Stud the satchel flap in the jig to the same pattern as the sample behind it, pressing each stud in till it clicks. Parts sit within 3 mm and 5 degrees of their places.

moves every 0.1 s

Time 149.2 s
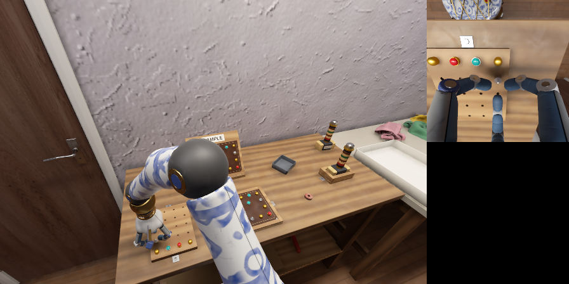C535 R445670343500600500402500521025t500479633i518510633m482510633e494552308

R501518499
R501518500
R501512500t500503500i498499500m503499500
R500506500t500506500i496497500m505498500
R500503500i496497500
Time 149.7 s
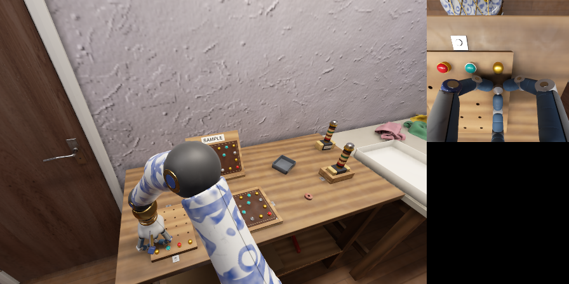C535 R445677343500600500402500521018t500484633i515509633m485509633e491555310

Rt500504500i495497500m504497500
Rt500504500i496498500m504497500
Rt500501500i496498500m502499500
Rt500501499i497499498m503498498
Rt500505496i492496494m508496494
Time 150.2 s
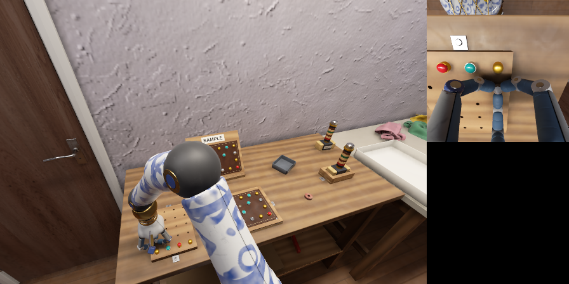C535 R445677343500600500402500521012t500486633i512507633m487507633e491555311

Rt500509493i488493490m512493490
R500498500m513493490
R500493500m512493491
R500485500
R502480501
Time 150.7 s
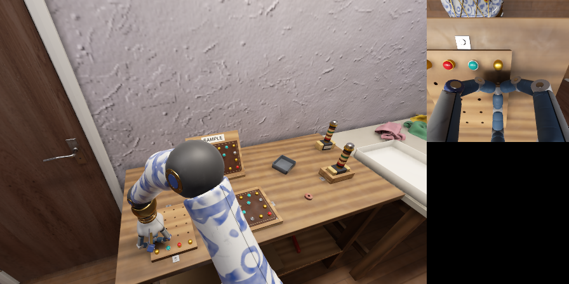C535 R446674343500600500402500521011t500487631i512506632m488507631e492554309

R511482506
R522488511
R533493518
R540496521
R543498522
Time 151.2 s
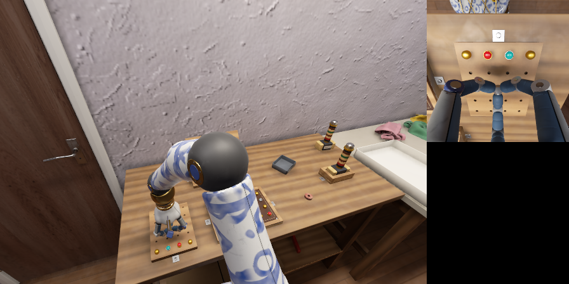C535 R461668352500600500402500521011t500487631i512506632m488507631e502549309

R543499523
R543500523
R543500523
R543500523
R543501523
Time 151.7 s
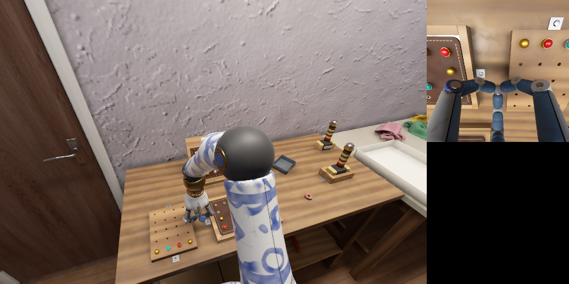C535 R485668365500600500402500521011t500487631i512506632m488507631e512549313

R543502523
R542502522
R535502518
R527502514
R515502508
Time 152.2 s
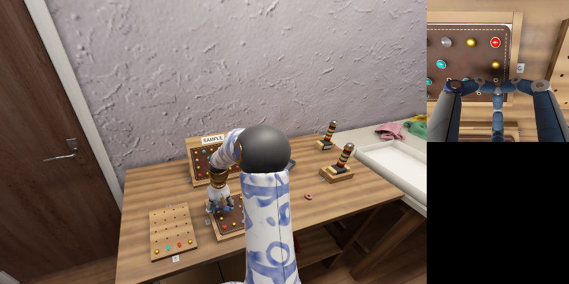C535 R503669375500600500402500521011t500487631i512506632m488507631e521551318

hold
hold
hold
R499509501500501500500
R499517501
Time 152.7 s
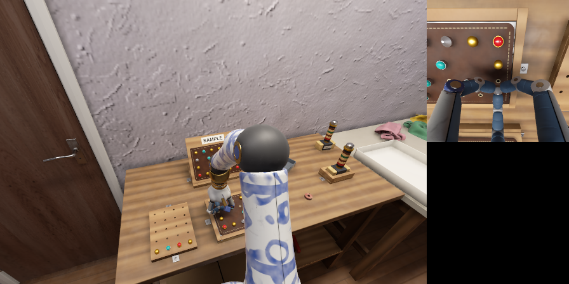C535 R504672376500600500402500522011t500487631i512506632m488507631e521552319

R499517500
R500512499
R500507499
hold
hold
R500499500t500506497i491495494m509495494
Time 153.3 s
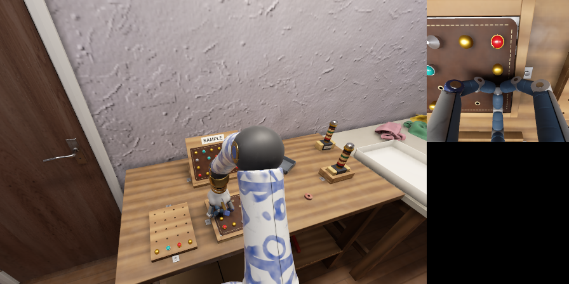C535 R504677375500600500402500522011t500487631i512506631m488507631e520554322

Rt500502499i497498498m503498498
Rt500499500i501500500m499500500
Rt500499500i501501500m499501500
R500499500t500498500i501501500m499501500
R500498500t500498500i502501500m498501500
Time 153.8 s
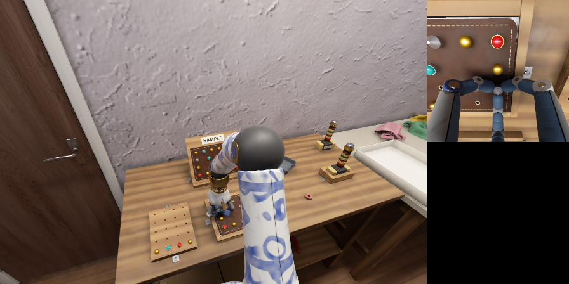C535 R504676375500600500402500522015t500485632i514507632m486508632e520554322

R500495500t500496499i504502499m496502499
R500492500t500503501i498499501m502499501
R500490500i496499501
R500490500i496499501
R500493500t500505500i495498500m505497500
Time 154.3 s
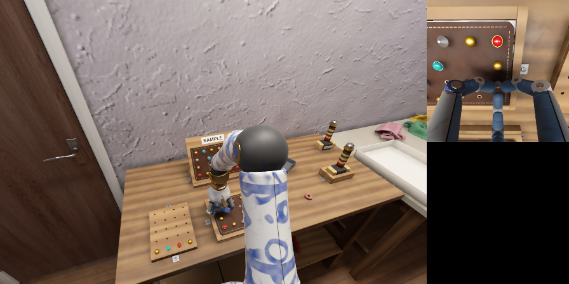C535 R504672375500600500402500522011t500487633i512507633m488507633e521552320

Rt500505500i495497500m505497500
Rt500505500m505497500
R500501500t500505500i495497500m505497500
R500503500t500505500i495497500m505497500
R500506500t500504497i494496496m506497496
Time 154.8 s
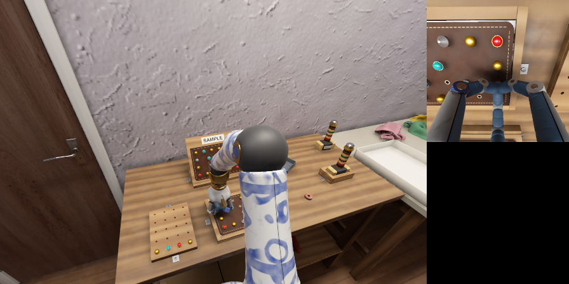C535 R504672375500600500402500522000t500493634i507504634m493504635e521552320

R501510500t500504497i495497496m505497496
R500514500t500505497i493496495m507496495
R500513500
R500512500
hold
hold
